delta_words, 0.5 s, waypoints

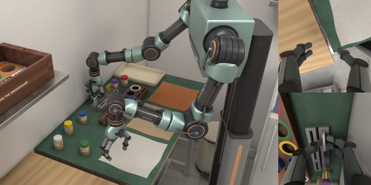R -226 1040 1573, 0 100 0, -91 0 42, 9, tips 0 -14 145, 12 13 146, -12 13 146. L -75 928 1005, 0 100 0, 77 0 63, 66, tips 0 42 146, 12 -41 146, -12 -41 146. Base. Camera 1106, 1 54 84, 100 -2 0

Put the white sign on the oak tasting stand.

R right 0 close 9t500503500i500494500m500496500 L right 0 open 1t500501500i500500500m500500500
